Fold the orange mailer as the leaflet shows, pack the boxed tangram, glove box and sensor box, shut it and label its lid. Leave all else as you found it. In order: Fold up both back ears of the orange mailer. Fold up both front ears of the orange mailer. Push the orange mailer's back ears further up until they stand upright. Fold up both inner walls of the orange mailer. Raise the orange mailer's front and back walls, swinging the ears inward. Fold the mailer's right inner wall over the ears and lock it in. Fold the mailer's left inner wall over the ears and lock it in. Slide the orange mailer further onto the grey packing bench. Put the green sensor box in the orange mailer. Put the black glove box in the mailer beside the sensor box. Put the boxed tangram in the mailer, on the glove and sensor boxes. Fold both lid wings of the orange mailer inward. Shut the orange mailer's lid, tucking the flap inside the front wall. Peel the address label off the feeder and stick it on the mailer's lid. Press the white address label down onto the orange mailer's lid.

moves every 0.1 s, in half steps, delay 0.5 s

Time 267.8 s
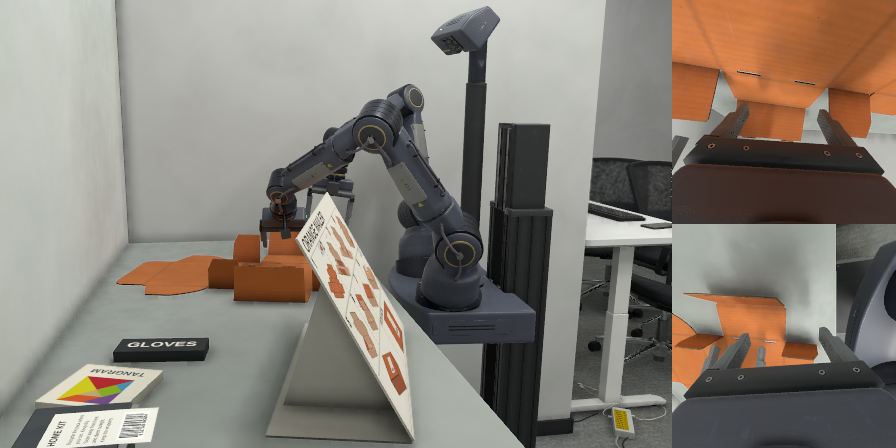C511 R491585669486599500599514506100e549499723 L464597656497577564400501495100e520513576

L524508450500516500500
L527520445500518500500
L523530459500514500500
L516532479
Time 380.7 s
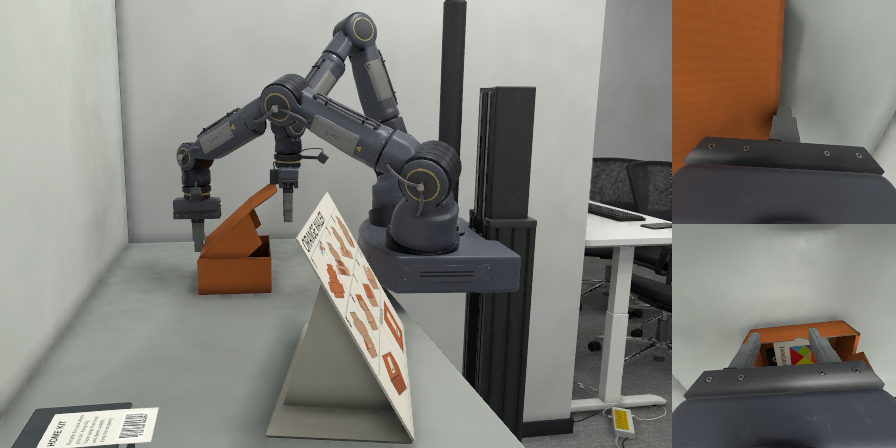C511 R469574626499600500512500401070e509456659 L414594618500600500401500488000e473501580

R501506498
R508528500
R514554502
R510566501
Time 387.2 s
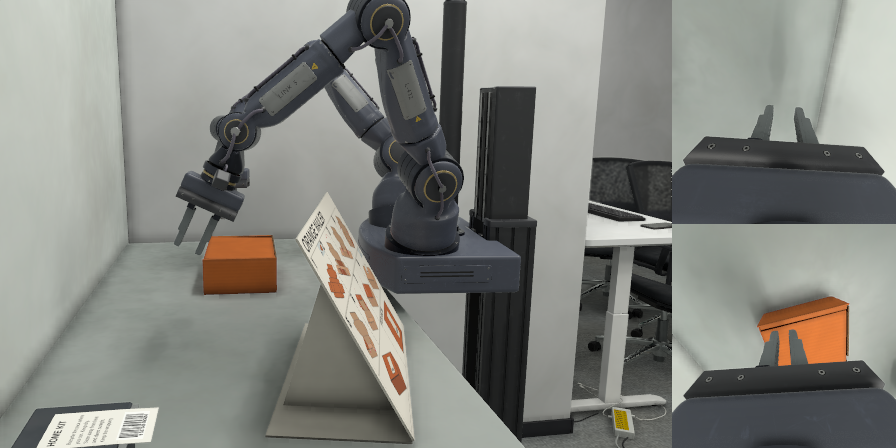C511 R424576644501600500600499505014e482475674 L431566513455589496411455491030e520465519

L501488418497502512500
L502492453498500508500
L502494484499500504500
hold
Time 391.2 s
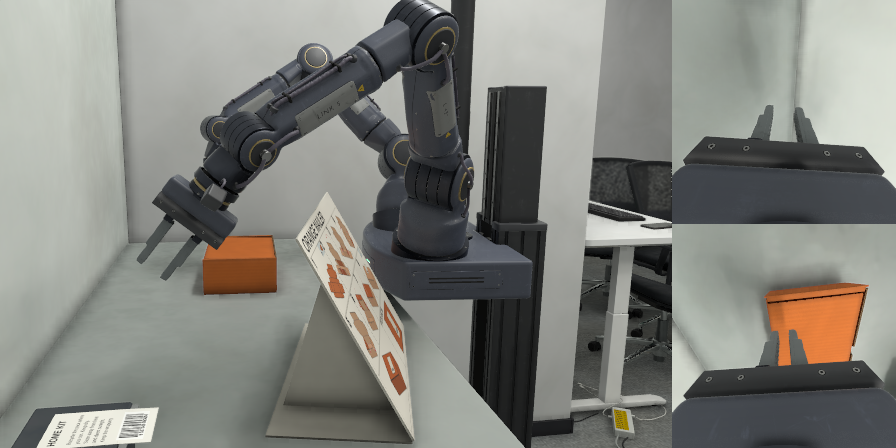C511 R423576632500600500599500513014e483476663 L433561462438579495422438493030e532475491

B500504500
B500504500
B500505501
B499505501
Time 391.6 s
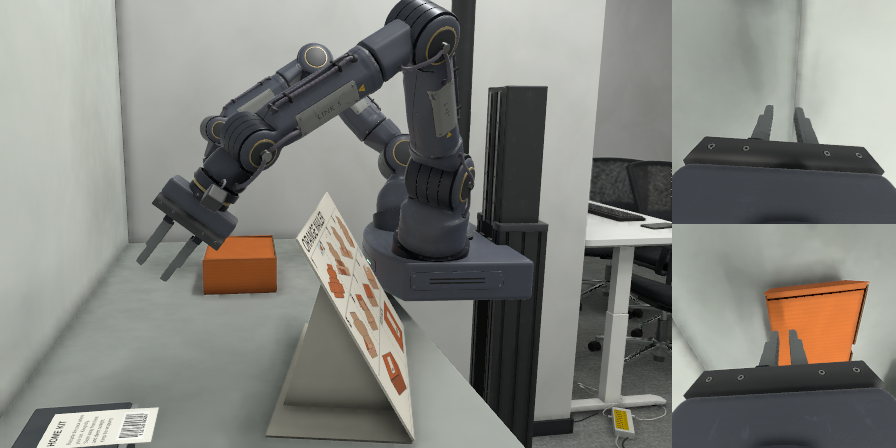C511 R424576630500600500599500513014e483476661 L434561460438579495422438493030e532475490

B499505501
B499505500
B499506500
B499506501
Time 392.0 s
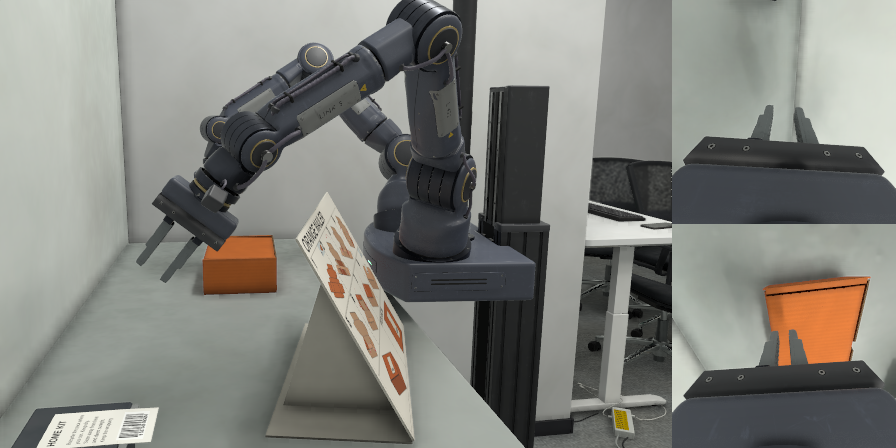C511 R424576628500600500599500513014e483476659 L434561458438579495422438493030e533475488

B500498500
hold
hold
hold
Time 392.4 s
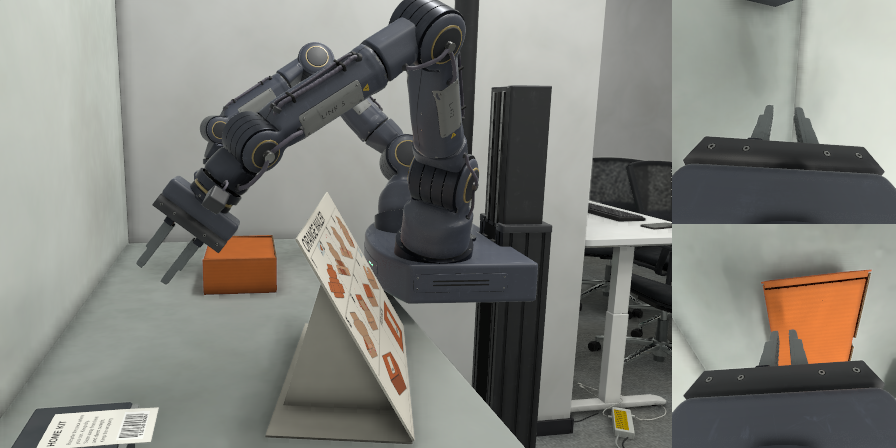C511 R424576626500600500599500513014e484476657 L435561456438579495422438493030e533475486

hold
hold
hold
hold
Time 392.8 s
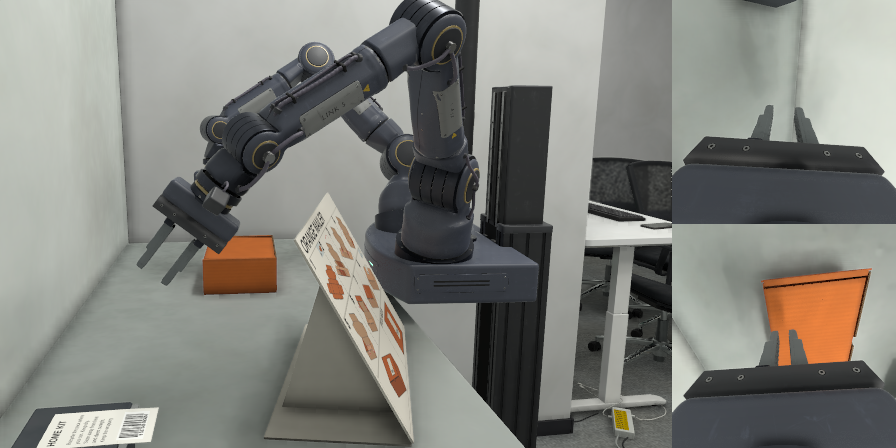C511 R424576627500600500599500513014e484476658 L435561457438579495422438493030e533475486

hold
hold
hold
hold
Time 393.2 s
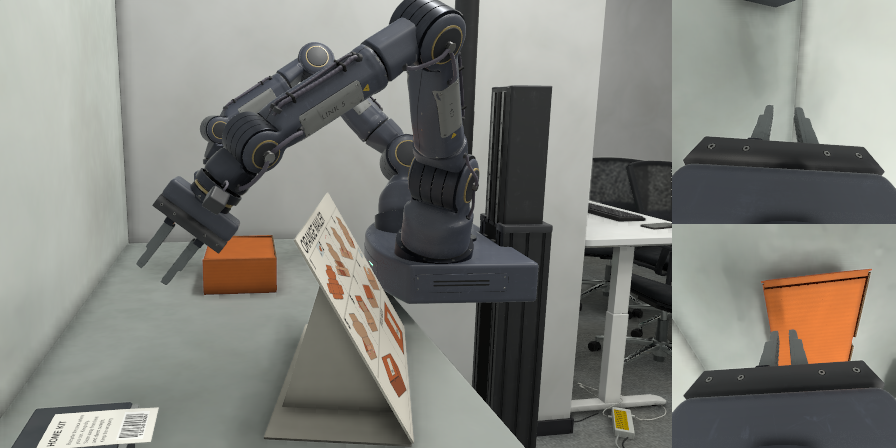C511 R424576626500600500599500513014e484476658 L435561456438579495422438493030e533475486

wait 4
B500498500
B501496500
B501494499
B501495499
L493496504 B500501500
L467494508500502500500
L437494510500504500500
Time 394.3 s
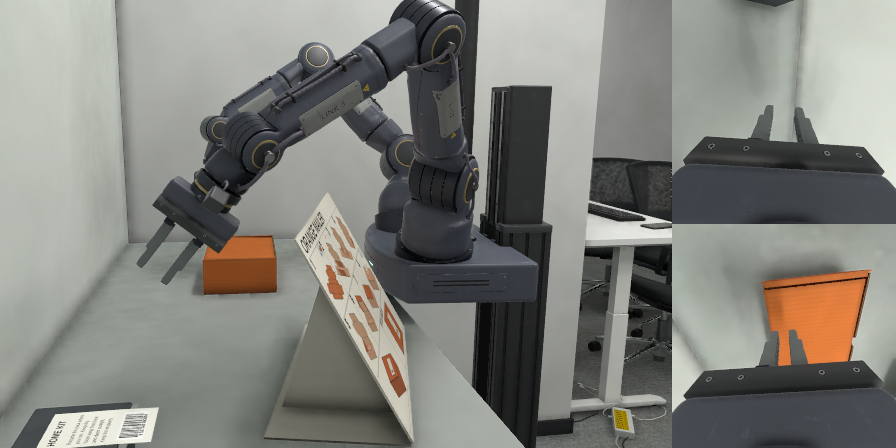C511 R424576627500600500599500513014e484476658 L435561457438579495422438493030e533475487

L415490516500506500500
L404484526
L418488521498504499500
L436490516
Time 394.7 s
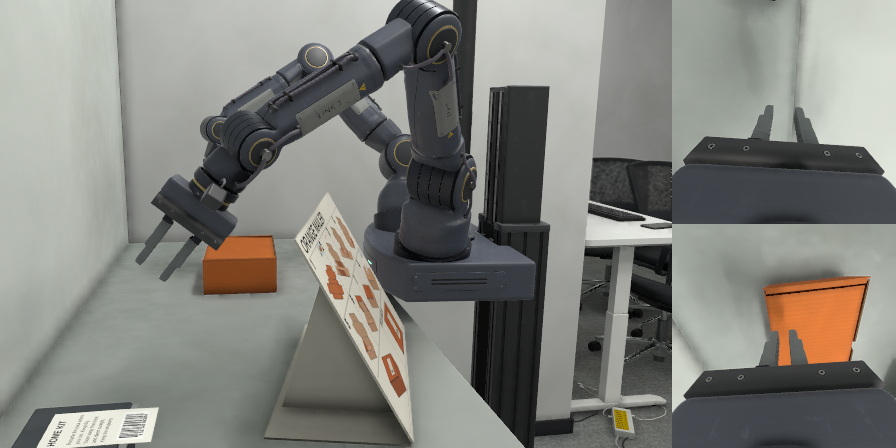C511 R424576628500600499599500513014e484476659 L431561458438579495422438493030e531476487

L469494506
hold
hold
L501496502
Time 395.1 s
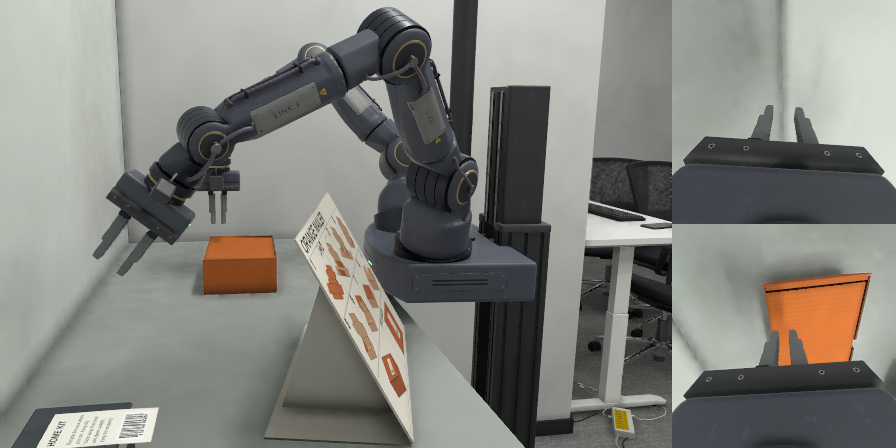C511 R424576628500600500599500513014e484476659 L413559462439579497421439496030e518481488

B498501501
B488503504
L504498501 B472507508
B459509512
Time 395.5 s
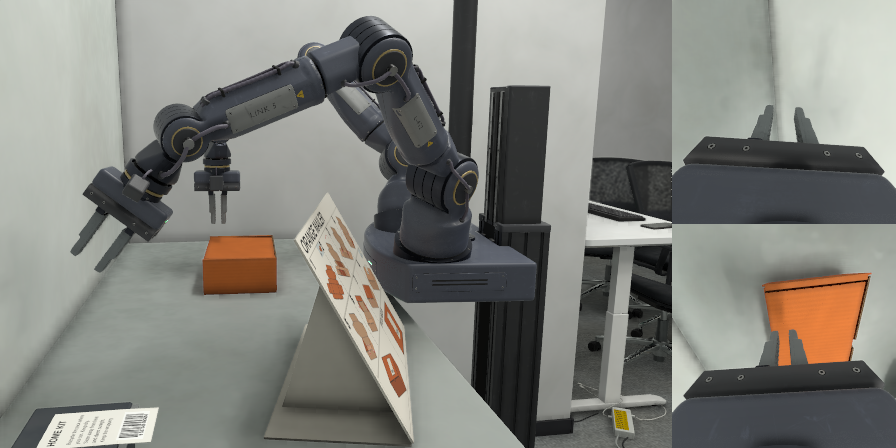C511 R424576628500600500599500513014e484476659 L409559463439579497421439497030e515483488

B455510513
B461509512
L497502503500502500500 B477506507
B492505503
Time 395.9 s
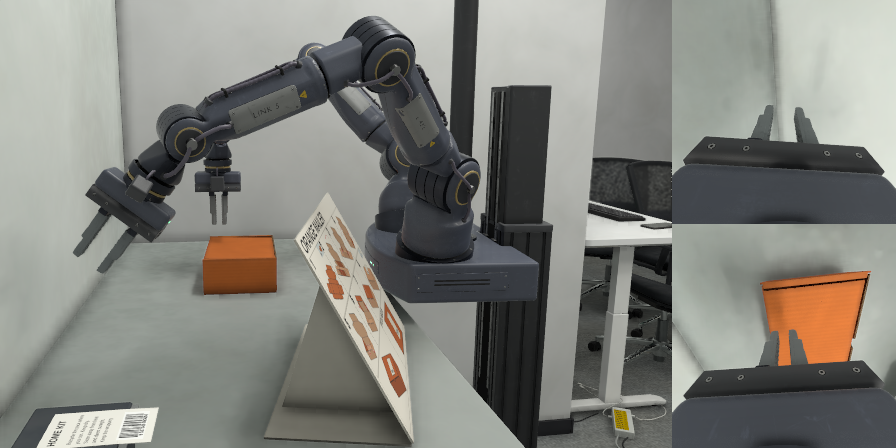C511 R428576626501600500599499514014e488476657 L415559461439579496421439496030e521483487

B500512501
B500527501
B498542502
B497554502
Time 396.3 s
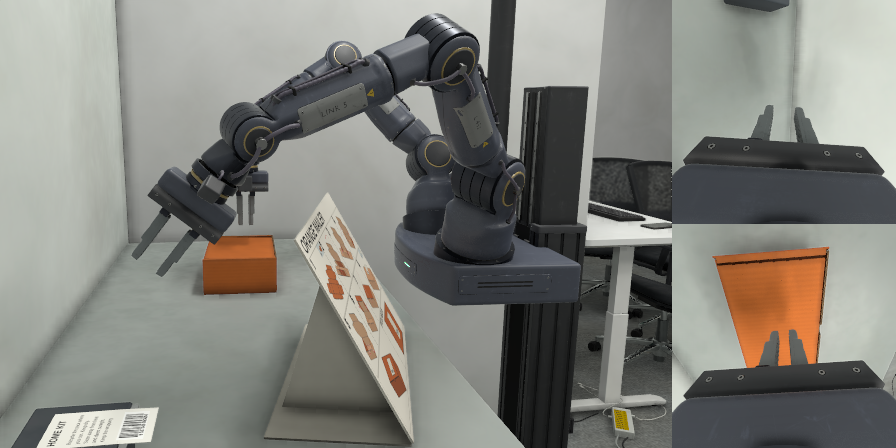C511 R444575619500600500599501517014e500476653 L436558454439579494422438493030e537483484

B497560503
B497564503
B497564503
B497559502
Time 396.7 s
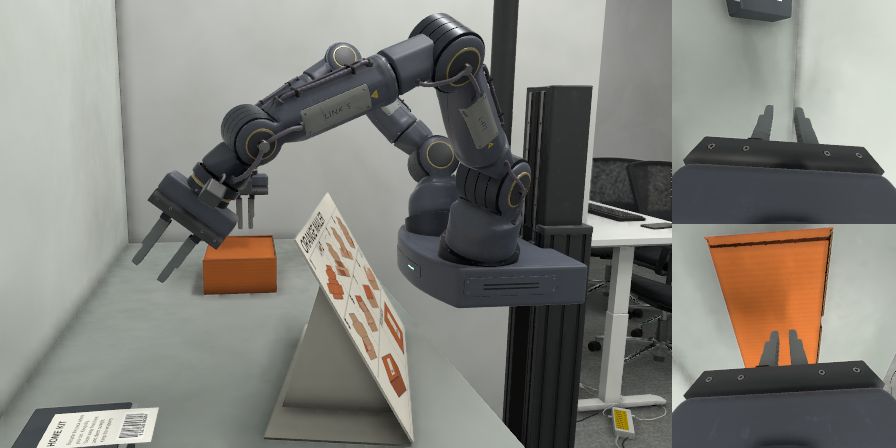C511 R444576613500600499598500518014e502476648 L436558448439579494421439494030e540483479

B497552502
B498540502
B499527502
hold
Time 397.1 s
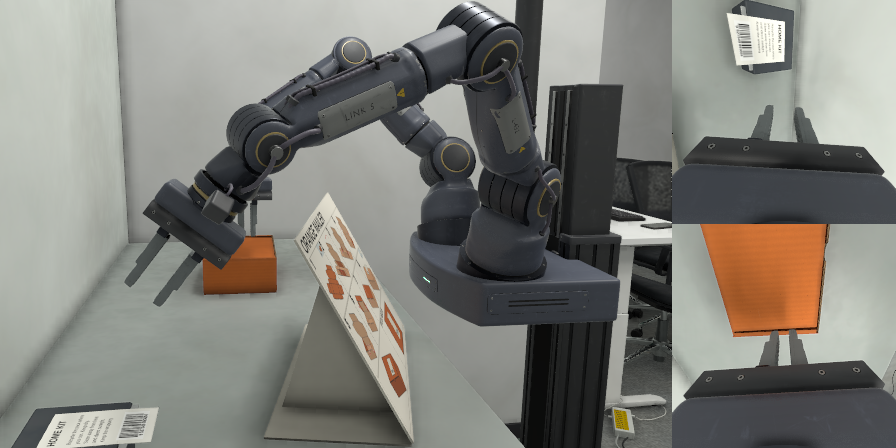C511 R449576583500600500598500519014e507476618 L444559418439579494421439493030e547483449

hold
hold
hold
hold
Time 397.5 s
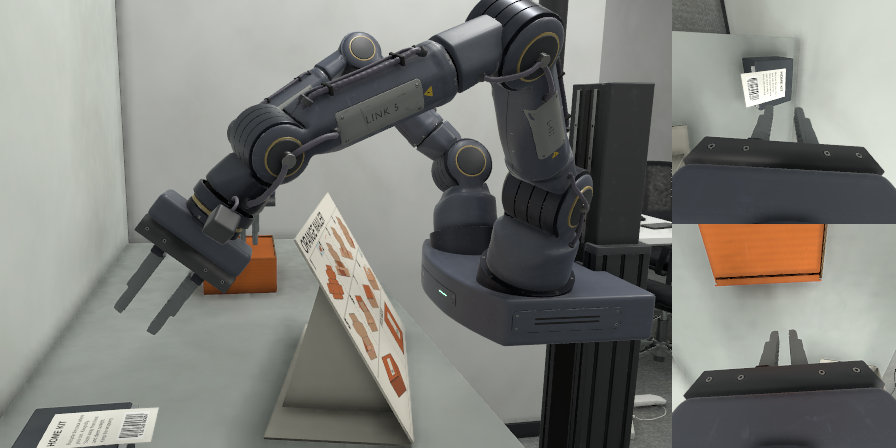C511 R453576565500600500598500519014e510476600 L448559399439579494422438492030e551483431

hold
hold
hold
L508522503500500500492
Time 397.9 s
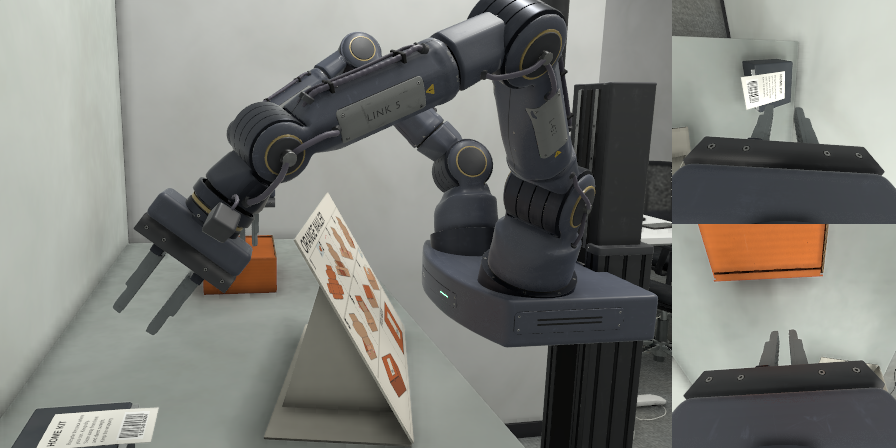C511 R453576566500600499598500519014e510476600 L448558400439579494421439493030e551483431

L514550503
L520574503
L520582503
L520588503
L516588501
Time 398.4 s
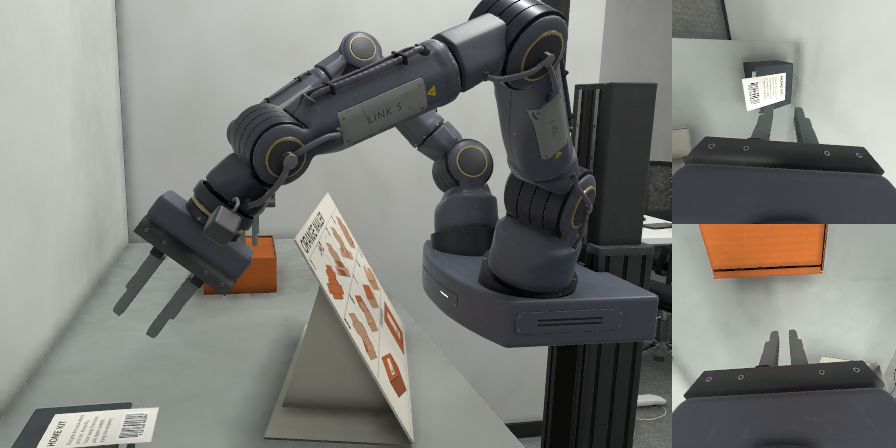C511 R453576565500600500598500519014e510476600 L448559399439579494422438492030e552483431

L510576501
L503560503
L499532502
hold
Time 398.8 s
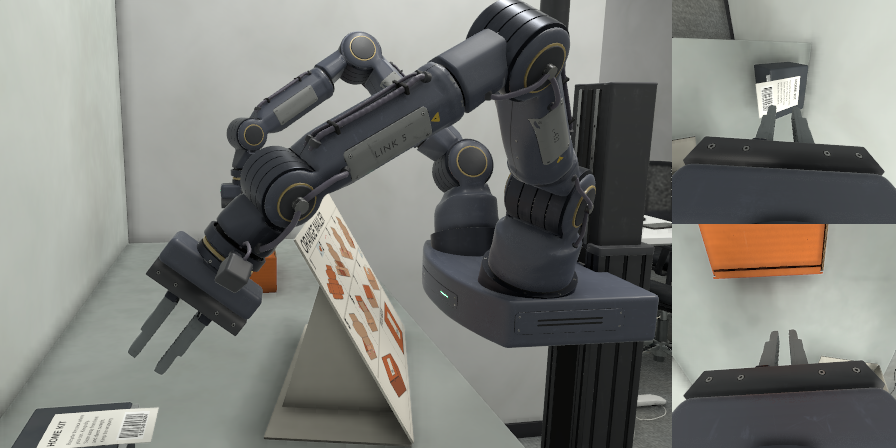C511 R453576565500600500598500519014e510476600 L451574400439579494421439492022e551489426

hold
hold
hold
L493500502500502500497
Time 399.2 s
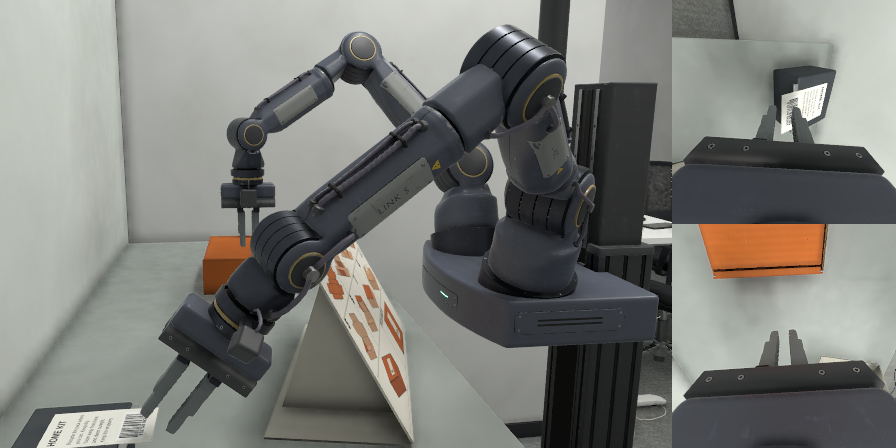C511 R453576565500600500598500519014e510476600 L453588400439579494421439492022e549495423

L483502501500502500497
L477502501
L479498499
hold
L497496501
